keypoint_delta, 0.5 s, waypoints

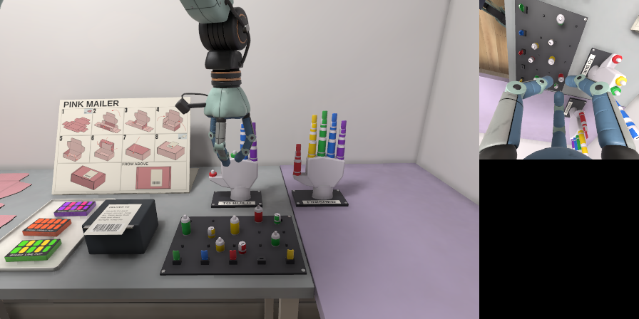R -28 216 580, 0 100 -1, 28 1 96, 23, tips 0 -20 146, 17 10 147, -17 9 146. Base. Camera 400, -1 36 93, 100 3 0

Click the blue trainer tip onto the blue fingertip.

R476554441533501503473500499t500500500i500500500m500500500 B500500500
